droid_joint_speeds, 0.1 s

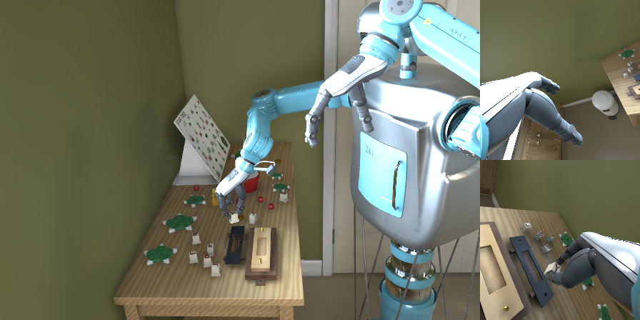R joints 81 47 -90 114 39 -70 74, 516 -178 99, 0 0 -100, 100 4 0, 9, tips 15 27 124, 16 57 126, 6 45 62. L joints 136 58 -80 113 95 -100 56, 423 255 469, 0 0 -100, -100 0 0, 96, tips 15 12 123, 21 -106 124, 4 -106 125. Torso joints 300. Base. Camera 817 884 729, -28 -88 -38, -94 33 -7

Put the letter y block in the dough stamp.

[-0.07, -0.66, -0.03, 0.04, -0.29, -0.92, 1.03, 1.00, 0.000, 0.000, 0.000, 0.000, 0.000, 0.000, 0.000, 0.000, 0.000, -0.22, 0.03, -0.16, 0.18, -0.26, 0.21, 0.18, 0.00, 0.000, 0.000, 0.000, 0.000, 0.000, 0.000, 0.000, 0.000, 0.000, 0.003, 0.000, 0.000, 0.00]
